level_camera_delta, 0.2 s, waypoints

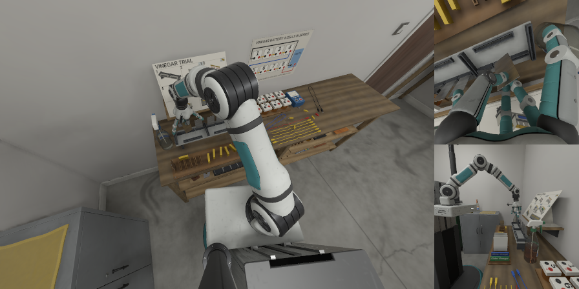R -191 676 575, -7 99 11, -56 -13 82, 0, tips 0 -7 146, 91 -30 144, 5 5 150, -6 6 147, -99 -32 140. Base. Head -5 58. Camera 891, 0 85 53, 100 0 0

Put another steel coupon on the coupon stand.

R507502530501523500500t500512492i498501501m489487491r509491492l499500500
